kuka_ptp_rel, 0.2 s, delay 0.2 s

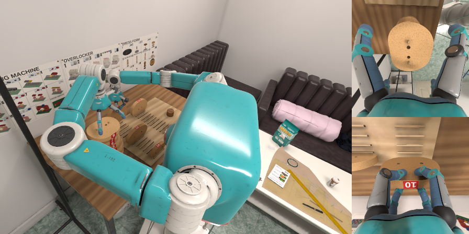R joints 58 40 -49 63 67 -88 -1, 570 -312 166, 1 1 -100, 89 46 1, 26, tips 0 -19 122, 20 0 123, 0 21 123, -22 0 122. L joints 91 17 -63 74 -90 99 -77, 454 -22 356, -3 -1 -100, -88 -48 3, 126, tips 0 86 115, 86 0 115, 0 -86 115, -85 0 115. Torso joints 528. Base. Camera 58 477 917, 13 -75 -65, -95 -28 13

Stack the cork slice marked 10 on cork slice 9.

R: PTP_REL {A1 -0.36, A2 4.39, A3 3.12, A4 10.01, A5 1.91, A6 -0.63, A7 -0.84}
R: GRIP(11.8)
L: PTP_REL {A1 1.03, A2 -0.46, A3 0.27, A4 -3.22, A5 3.48, A6 -0.29, A7 5.62}
